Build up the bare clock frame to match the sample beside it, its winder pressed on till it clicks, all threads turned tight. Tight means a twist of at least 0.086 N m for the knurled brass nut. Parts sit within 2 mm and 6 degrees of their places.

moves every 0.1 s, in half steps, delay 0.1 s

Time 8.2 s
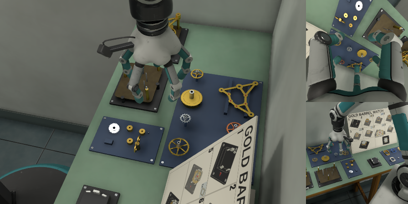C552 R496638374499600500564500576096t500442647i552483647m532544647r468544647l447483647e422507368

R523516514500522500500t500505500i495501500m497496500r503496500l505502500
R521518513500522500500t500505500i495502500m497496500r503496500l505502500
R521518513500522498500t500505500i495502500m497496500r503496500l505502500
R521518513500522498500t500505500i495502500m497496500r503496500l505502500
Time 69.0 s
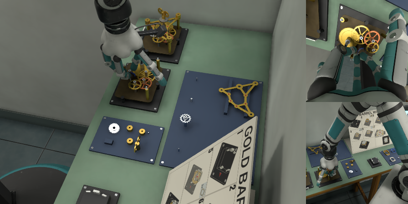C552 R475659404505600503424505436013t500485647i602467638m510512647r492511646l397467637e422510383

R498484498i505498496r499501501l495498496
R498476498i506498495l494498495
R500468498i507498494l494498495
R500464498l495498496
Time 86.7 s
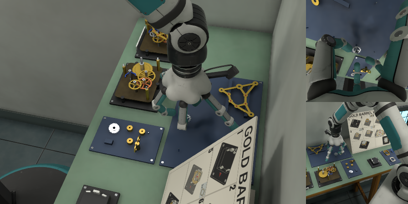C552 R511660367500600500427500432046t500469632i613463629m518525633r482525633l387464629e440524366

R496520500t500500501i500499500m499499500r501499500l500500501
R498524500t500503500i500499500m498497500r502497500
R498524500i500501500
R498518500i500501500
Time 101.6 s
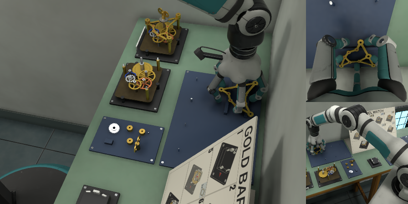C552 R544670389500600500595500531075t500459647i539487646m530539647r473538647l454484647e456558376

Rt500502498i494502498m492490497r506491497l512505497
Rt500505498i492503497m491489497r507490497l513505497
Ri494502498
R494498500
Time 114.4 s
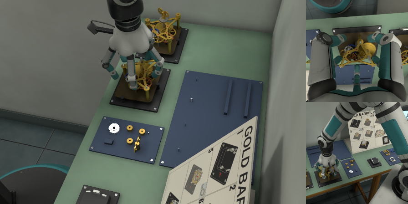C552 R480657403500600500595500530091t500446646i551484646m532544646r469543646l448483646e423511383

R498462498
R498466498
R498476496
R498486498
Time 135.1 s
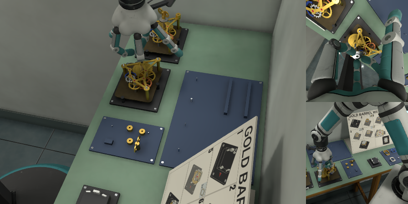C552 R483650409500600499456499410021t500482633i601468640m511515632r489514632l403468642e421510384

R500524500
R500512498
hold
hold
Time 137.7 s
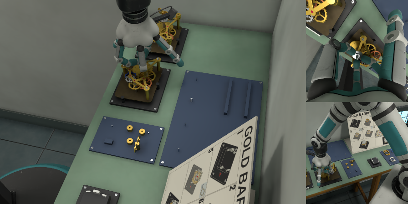C552 R484658410500600500456500410022t500481633i601468639m512516632r488515632l403469642e426515387

Rt500495500i507497494m503504500r497505500l492497494
Ri509497493m502503500l488496491
Ri504498496
Ri504499497l495498496
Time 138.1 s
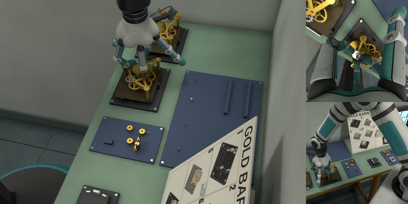C552 R484658410500600500456500410032t500476633i606466635m514519632r486519632l395466636e426515387

Ri504499497l495498495
Rl496499496
Ri504499496
Ri504499496
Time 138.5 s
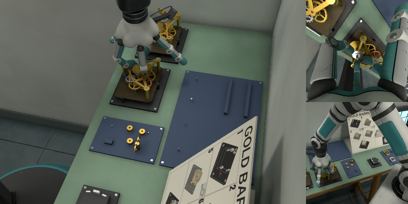C552 R484658410500600500456500410033t500476633i609465632m514520633r485520633l391465633e426515387

Ri503499497
R498496498i502499498
R498490498
R498484498
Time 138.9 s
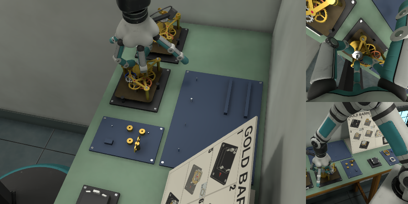C552 R484658410500600500456500410033t500476633i612464629m514520633r485520633l391465633e426514386

R498470496
R498460496
R500464498
R500476498
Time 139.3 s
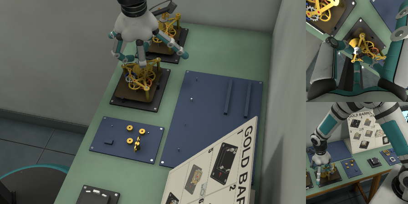C552 R484652410500600500456500410033t500476633i613464629m514520633r485520633l391465633e422511385

R500486498
hold
R498498498
hold
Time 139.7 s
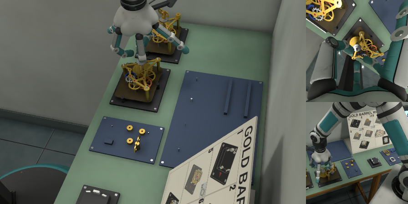C552 R484649410500600500456500410033t500476633i613464629m514520633r485520633l391465633e421510385

Rl498499498
Rt500492506i497501503m504506506r496506506l501500501
Rt500476513i488504509m516523515r484523515l509503506
Rt500452516i479507515m529540516r472540516l517506511
Rt500446508i477507514m530541508r471540508l520506511
Rt500462500m523532499r477531499
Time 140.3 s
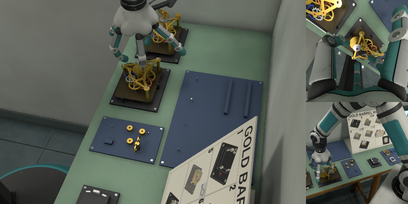C552 R484649410500600500456500410106t500439650i598468640m536549650r464549650l404469642e421510385

Rt500481496r487517496
Rl503501501
Rr498503499
R498498498500498500500
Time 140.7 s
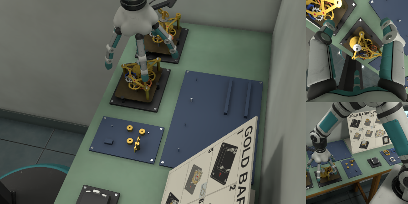C552 R484649410500600500456500410158t500410647i586472646m552572647r447572647l414472647e421510385

R498492498
R498486496500496500500t500502500i498501500m499499500r501498500l502501500
R499484490500488500500t500504501i495502502m498496501r503496502l504502502
R497484486500480500500t500510503i487504504m492489504r508489504l513504504
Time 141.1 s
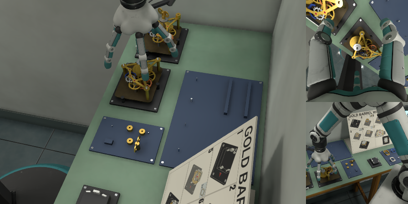C552 R483648410500600500458500409158t500411647i585472647m552572647r448572647l416473647e420509384

R497488482500474500500t500502500i498501500m500499500r501499500l502501500
R495494480500468500500t500502499i499500498m500500498r500500498l500500498
R495500480500464500500r499502497l498499497
R495500480500464500500t500502499i499500498m499500498r501499498l501500498
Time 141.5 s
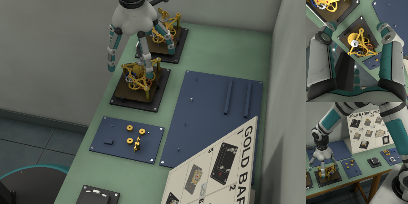C552 R483646406500600500479500402151t500416647i579474648m549567648r451568648l421474648e419508382

R496498478500466500500t500504499i497501499m498497499r502497499l503501499
R496498478500466500500t500505500i495502500m497496500r503496500l505502500
R496498478500466500500i495502500m497496500r503496500l505502500
R495498480500466500500t500502500i495502500m497496500r503496500l505502500
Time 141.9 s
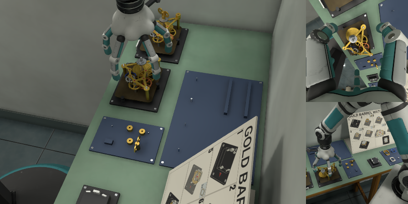C552 R482646402500600500505500400142t500421647i575476646m547564647r453564646l425476646e418507380

R495498480500466500500t500502500i495502500m497496500r503496500l505502500
R496498478500466500500t500503500i495502500m497496500r503496500l505502500
R494498478500466500500t500503500i495501500m497496500r503496500l505501500
R493498480500466500500t500504500i495501500m497496500r503495500l505501500
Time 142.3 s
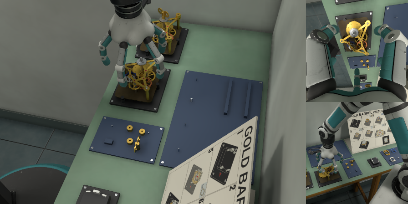C552 R482646397500600500531500405132t500424647i569478646m543560647r457559646l431478646e418506378

R495498480500466500500i495501500m497496500r503495500l505501500
R498498478500466500500t500505500i495502500m497496500r503495500l505502500
R496498478500466500500t500507500i495502500m497496500r503496500l504502500
R495498480500466500500t500505500i495502500m497496500r503496500l505502500
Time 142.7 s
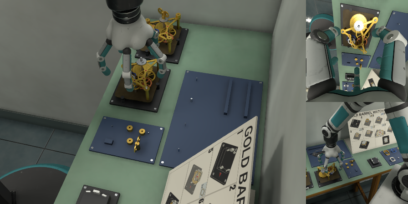C552 R481646393500600500555500416120t500430647i563479646m540555646r461553646l437479646e417505376

R495500480500466500500t500506500i495502500m497496500r503496500l505501500
R495500480500466500500i495502500m497496500r503496500l505501500
R493498480500466500500t500506500i496501500m497496500r503496500l505501500
R494498478500466500500i495501500m497496500r503496500l505502500
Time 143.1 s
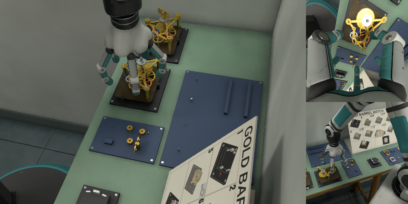C552 R480646389500600500575500434108t500437647i557482646m536550646r464549646l443481646e417505375

R496498478500466500500t500506500i495501500m497496500r503496500l505502500
R495498480500466500500t500503500i495502500m497496500r503496500l505502500
R495498480500466500500t500504500i495502500m497496500r503496500l505502500
R495500480500464500500t500505500i495502500m497496500r503496500l505502500
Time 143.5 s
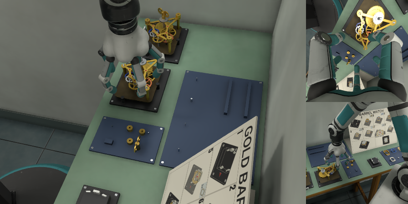C552 R479646385500600500589500455097t500442647i552483646m533546646r467544646l448483646e416504373

R495500480500464500500t500505500i495502500m497496500r503496500l504501500
R495498480500466500500t500505500i495501500m497496500r503496500l505501500
R496498478500466500500t500505500i496501500m497496500r503496500l504501500
R496502478500466500500t500505500i496501500m497496500r503496500l504502500
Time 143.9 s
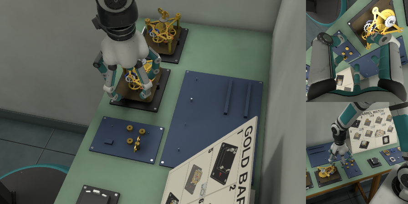C552 R479646381500600500598500481085t500448647i546485646m530541646r471540646l454485646e416504371

R495502480500466500500t500505500i496502500m497496500r503497500l504502500
R495502480500466500500t500505500i496502500m497496500r503497500l504501500
R495502480500466500500t500505500i496502500m497496500r503496500l504501500
R493504480500466500500t500505500i496501500m497496500r503496500l504501500
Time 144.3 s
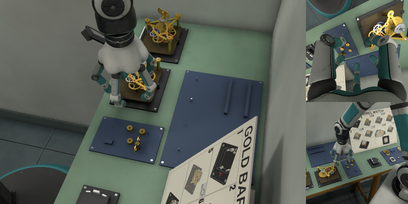C552 R478647376500600500600500507074t500455647i542487646m526536647r474536646l458486646e416504369

R493502480500466500500t500505500i496501500m497496500r503496500l504501500
R495502480500466500500t500505500i496501500m497496500r503496500l504501500
R497502480500466500500t500505500i496501500m497496500r503496500l504501500
R495502480500466500500t500505500i496501500m497496500r503496500l504501500
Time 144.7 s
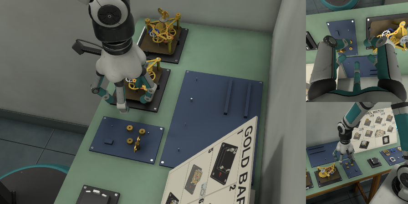C552 R477648372500600500594500533062t500461647i537488646m523532646r478531646l463488646e416504367

R495502480500466500500t500505500i496501500m497496500r503496500l504501500
R495502480500466500500t500505500i496501500m497496500r503496500l505502500
R495506480500466500500t500505500i496501500m497496500r503496500
R495510482500468498500t500505500i496501500m497496500r503496500l504502500
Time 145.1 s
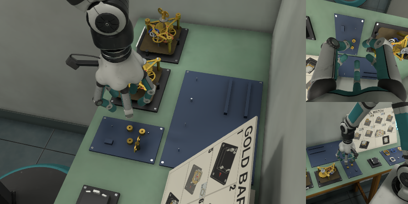C552 R477649368500600500583500556050t500468647i533489646m519527647r481526646l468489646e417504365

R495528486498476498500t500505500i496501500m497496500r503496500l504501500
R495544490498486500500t500503500i496502500m498497500l504501500
R498554494500494500500i496502500l504501500
R500552498500498500500t500505498i494502498m496495498r504495498l506502498
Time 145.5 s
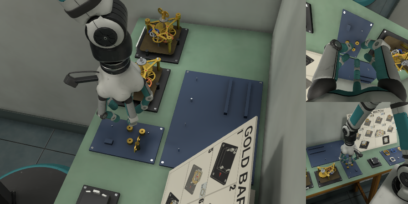C552 R476656365500600500573500569039t500473647i528491646m516523647r484522646l472491646e423508365

R498532500t500500499i498500500m500499500r500500501l502501500
Rt500499501r499501501
Rt500498501
hold
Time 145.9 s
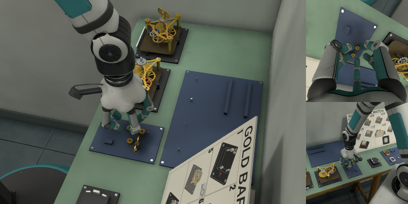C552 R476662365500600500572500569037t500473647i525491646m516521646r485521647l475492646e426511365

hold
R498504498
R498508498
R498506498
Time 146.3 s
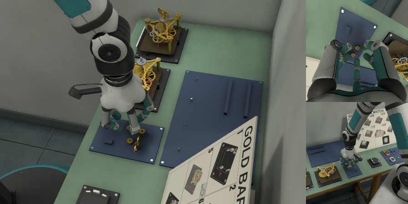C552 R476663365500600500573500569038t500473647i526491646m516521646r484522647l475492646e427511365

hold
hold
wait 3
R498500502
hold
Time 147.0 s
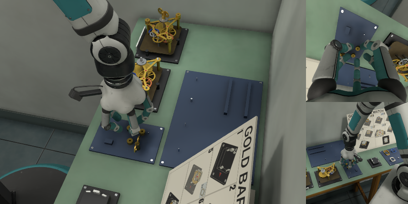C552 R476664365500600500573500569038t500473647i526491646m516521646r484522647l475492646e427511365

hold
R498498498
hold
Rt500501500i499501500m499499500r501498499l501500500
R500502500t500504498i495502498m496495498r504494497l505502498
R500504500t500501500i499500500m499500500r501498500l501500500
R500506500500498500500t500502501i497501501m498498501r501499501l502501501
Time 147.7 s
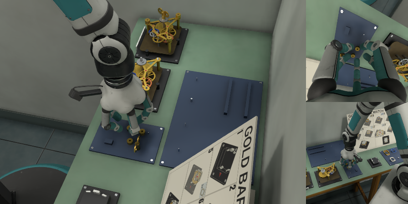C552 R476664366500600500573500569032t500476646i523492646m514519646r486519645l477493646e428512365

R500508500t500503501i498501501m498498501r502498501l502501501
R498508500500498500500t500504500i496501500m498496500l504501500
R498510500t500505500i495502500m497496500r503496500l505501500
R498514500500498498500t500507497i489504495m493491495r506491495l510503495
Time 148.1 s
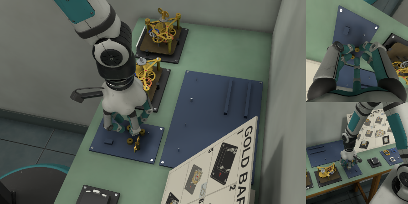C552 R476666366500600500572501570026t500479647i521493646m512517647r488517647l479493646e429513365

R500518500t500501500i499500500m499499500r501499500l501500500
R498518498t500502499i498501499m498498499r502498499l502501499
R498514498t500507496i491503495m494492495r506492495l509503495
R498508500t500499501i501500501m501501501r499501501l499500501
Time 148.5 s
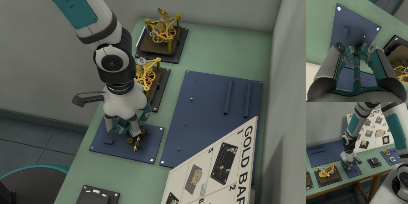C552 R476670366500600500571500570016t500483645i516495645m509513645r491513645l484495645e432516365

R498502500i504499503m503504503r497504503
R498502498t500495503i506498504m504506504r496506504l494498504
Rt500498501i503499502m502503502r498503502l497499502
Rm501501500r499501500l499500501
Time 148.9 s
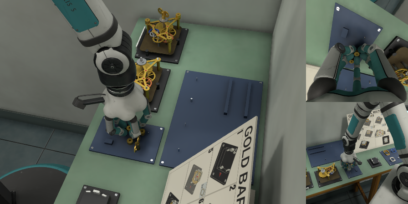C552 R476671366500600500571500570020t500481647i517495647m510514647r489515647l482494646e432516365

hold
Rt500504500i496501500m498497500r502497500l504501500
Rt500505500i495501500m497496500r503496500l505502500
Rt500506500m497496500r503496500l505502500
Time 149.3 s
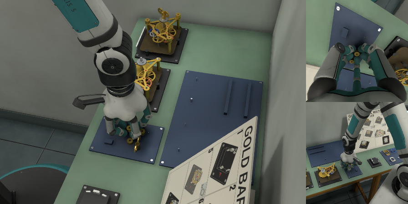C552 R476671366500600500571500570018t500483647i516495647m510514647r490514647l484495647e432516365

Rt500503499i495501498m497496498r503496498l505502498
Rt500506497i491503495m495493495r505493495l509503495
Rt500506496m494492494r506492494l509503494
Rm495493495r505493495
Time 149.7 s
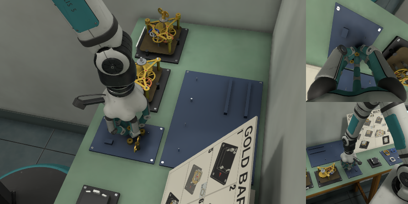C552 R476671366500600500571500570011t500486646i512496646m508510646r492511646l487496646e432516365

Ri492503495m495494496r505494496
Rl508502496
hold
hold
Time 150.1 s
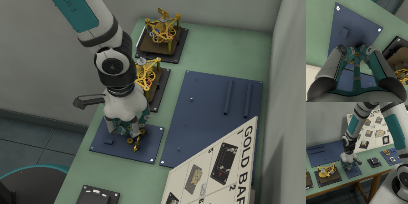C552 R476671366500600500571500570011t500487646i512496646m508510646r492511646l487496646e432516365

R498494500
R498488500
R498482500
R498478500
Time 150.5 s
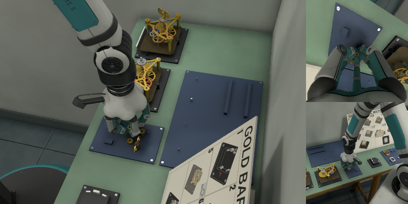C552 R476669366501600500571500570011t500487646i512496646m508510646r492511646l487496646e431515365

R500476500500494500500
R502476502500486500500
R505474510500464502500
R509470517500440502500
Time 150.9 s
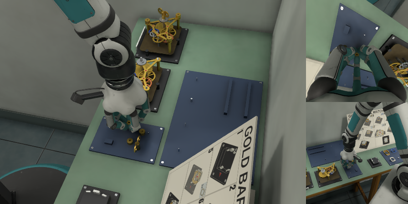C552 R477665367500600500565500576011t500487646i512496646m508510646r492511646l487496646e428512366

R512470523502420500500
R514474527502408500500
R514474529500404500500
R516474529500402500500
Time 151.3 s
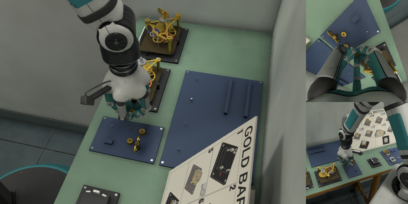C552 R480659372500600500508500600011t500487646i512496646m508510646r492511646l487496646e425510368

R514474529500400500500
R514476529500402500500
R516478529502402500500i492502496m494495496l509501495
R516482529502402500500
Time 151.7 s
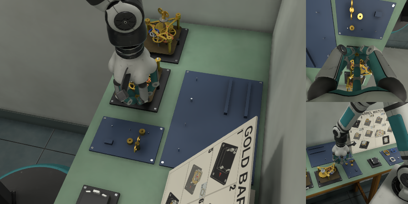C552 R483654379500600500439500579011t500487646i512496646m508510646r492511646l487496646e423509371

R516488527500404498500
R512494525500410498500
R509498519500430500500
R507502513500452500500m495494496l508503496
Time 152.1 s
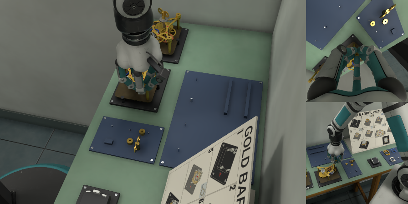C552 R487652385500600500402500522011t500487646i512496646m507511646r492511646l488495646e424510374

R502506506502476500500
R500506500502492500500
hold
hold
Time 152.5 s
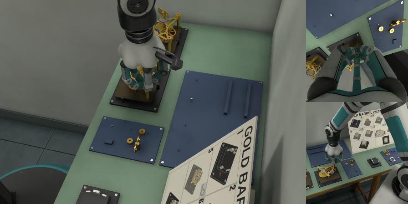C552 R487653386500600500400500505011t500487646i512496646m508511646r492511646l487496646e425511374

hold
R498500500
R498502500
R498506500
R500508498
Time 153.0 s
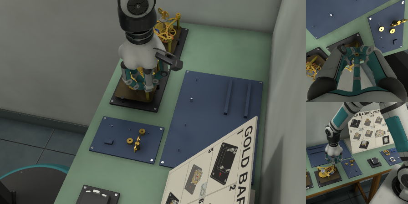C552 R487654387500600500400500506011t500487646i512496646m508511646r492511646l487496646e425511375

R500506498
R498504498
hold
hold
hold
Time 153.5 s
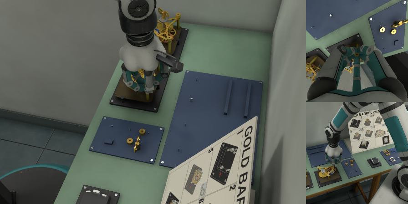C552 R488655387500600500400500506011t500487646i512496646m508511646r492511646l487496646e426512375

R496496498
R496492498
Rr506495496l509503495
R496498498
R496500498
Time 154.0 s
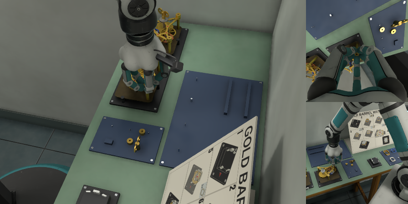C552 R487655387500600500400500506011t500486646i512496646m508510646r492511646l487496646e426511375

R496502498
hold
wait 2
R496496498
R498492498
